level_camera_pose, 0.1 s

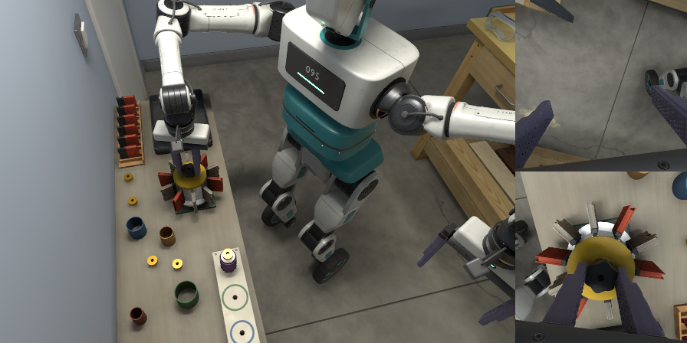R -160 826 615, 0 100 0, -100 0 8, 37. L 398 685 243, 0 100 0, -62 0 79, 128. Base. Camera 1812, 3 80 60, 100 -4 0
R460706404500600500400500508037 L600671311500600500438500579128 B500500500

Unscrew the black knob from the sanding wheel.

R460705404500600500400500509050
